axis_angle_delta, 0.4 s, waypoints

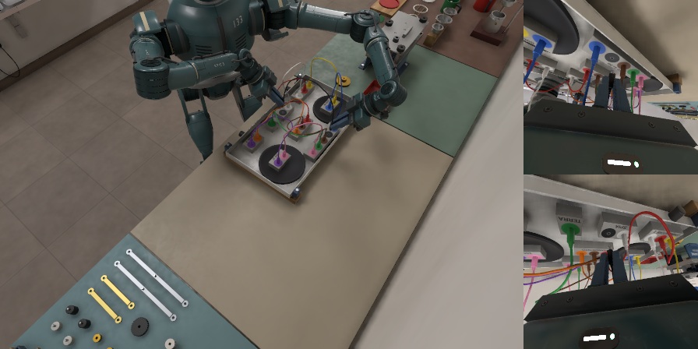R 310 138 119, 32 55 -77, -87 50 0, 9. L 478 264 118, -32 -56 -76, 87 -50 0, 9. Base. Camera 1019 -218 924, -48 19 -86, 38 93 0

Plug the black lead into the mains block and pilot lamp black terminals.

right position: 0.2 0.3 -0.4; gripper: 0.0
left position: -0.1 -0.3 -0.4; rotation: 0.56 0.82 -0.12 0.2; gripper: 0.0
base: 0.0 0.0 0.0
